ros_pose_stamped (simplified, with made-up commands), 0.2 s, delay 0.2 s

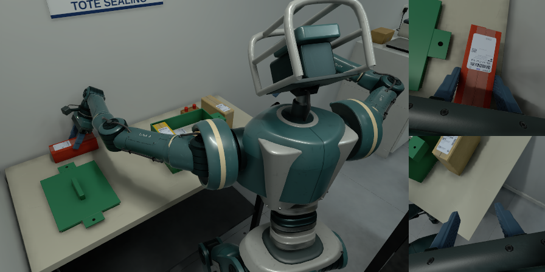R 479 -219 198, 22 45 -86, 89 -46 -1, 60. L 519 628 54, -18 52 -84, 95 31 -1, 54. Base. Camera -469 404 763, 76 -25 -60, -29 -96 3
right_pose: {position: {x: 0.4794, y: -0.2187, z: 0.1980}, orientation: {x: -0.825, y: -0.502, z: -0.218, w: 0.141}}
right_gripper: {position: 0.0599}
left_pose: {position: {x: 0.5193, y: 0.6276, z: 0.0538}, orientation: {x: -0.563, y: -0.776, z: -0.166, w: 0.233}}
left_gripper: {position: 0.0539}
base: {forward: 0.0000, left: 0.0000, turn_left: 0.000}

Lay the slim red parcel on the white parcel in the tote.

left_pose: {position: {x: 0.5165, y: 0.6090, z: 0.0840}, orientation: {x: -0.622, y: -0.728, z: -0.177, w: 0.227}}
left_gripper: {position: 0.0510}
